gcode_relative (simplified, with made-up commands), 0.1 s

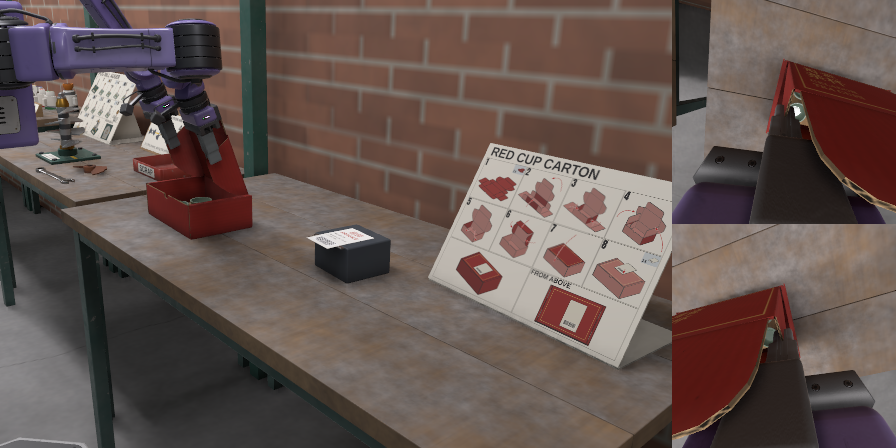R 533 -51 186, 32 -1 -95, -8 -100 -1, 2. L 536 172 184, 33 0 -94, 5 -100 2, 2. Base. Camera -185 -1387 509, 60 74 -31, 78 -63 2

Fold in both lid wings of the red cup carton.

T1 G91 G1 X-7.9 Y0.0 Z-10.8 A-0.3 B-5.7 C0.4 S0.5
T2 G91 G1 X-7.5 Y1.2 Z-10.4 A0.2 B-5.6 C-0.5 S0.0
